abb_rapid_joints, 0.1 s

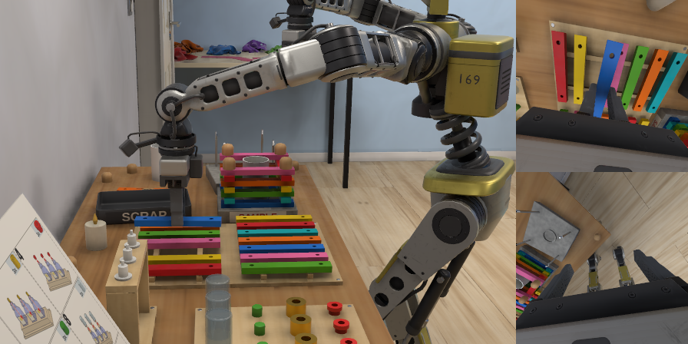R joints 103 20 -85 97 -76 98 -101, 402 -30 243, 0 0 -100, 0 -100 0, 110. L joints 14 99 -37 71 106 -71 4, 298 653 80, 0 0 -100, 49 -87 0, 21. Torso joints 374. Base. Camera -416 1614 509, 48 -83 -28, -87 -50 1
T_ROB_R: MoveAbsJ [103.3,20.1,-84.7,97.3,-76.2,98.0,-101.1], vmax, fine, tool0;
T_ROB_R: g_MoveTo 110.0;
T_ROB_L: MoveAbsJ [13.9,98.7,-37.1,71.1,106.2,-71.3,4.0], vmax, fine, tool0;
T_ROB_L: g_MoveTo 20.8;
Set_torso [373.6];
Set_base [0.0,0.0,0.0];

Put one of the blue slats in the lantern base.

T_ROB_L: MoveAbsJ [15.2,101.2,-34.0,79.2,104.7,-74.2,4.1], vmax, fine, tool0;
T_ROB_L: g_MoveTo 0.0;
